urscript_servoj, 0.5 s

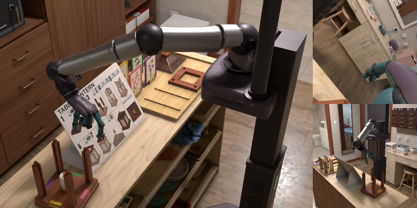R joints -49 80 -36 41 -116 -102 8, 456 429 1123, -8 30 -95, -99 -15 4, 82, tips 15 0 124, 23 96 126, 6 97 125, -10 40 66, -21 39 60. Torso joints 978. Base. Camera -349 1366 2148, 39 -70 -60, -87 -49 0
servoj([-0.8525, 1.3897, -0.6237, 0.7079, -2.0319, -1.7830, 0.1363])
rq_move(38)
set_thumb([0.015, 0.000, 0.124])
set_index([0.023, 0.096, 0.126])
set_middle([0.006, 0.097, 0.125])
set_ring([-0.010, 0.040, 0.066])
set_little([-0.021, 0.039, 0.060])
set_torso([0.978])
set_base([0.000, 0.000, 0.0000])

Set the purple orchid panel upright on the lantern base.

servoj([-0.8017, 1.2069, -0.6769, 1.1461, -1.9887, -1.6707, 0.0012])
rq_move(149)
set_thumb([0.015, 0.022, 0.125])
set_index([0.023, 0.074, 0.126])
set_middle([0.006, 0.074, 0.125])
set_base([0.000, 0.000, -0.0002])
